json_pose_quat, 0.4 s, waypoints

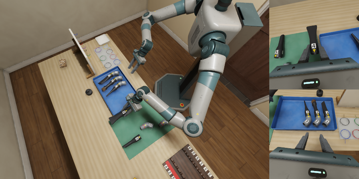R 563 158 89, 46 36 -81, 54 -84 -6, 51. L 565 538 69, 49 37 -79, 61 -80 0, 35. Camera 449 768 995, 6 -42 -90, -99 -12 -1
{"right": {"position": [0.563, 0.158, 0.089], "rotation": [0.116, -0.916, -0.258, -0.286], "gripper": 0.051}, "left": {"position": [0.565, 0.538, 0.069], "rotation": [0.101, -0.897, -0.304, -0.306], "gripper": 0.035}}

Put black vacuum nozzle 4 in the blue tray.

{"right": {"position": [0.547, 0.135, 0.085], "rotation": [0.107, -0.925, -0.233, -0.279]}, "left": {"position": [0.558, 0.376, 0.073], "rotation": [0.084, -0.913, -0.253, -0.310], "gripper": 0.026}}
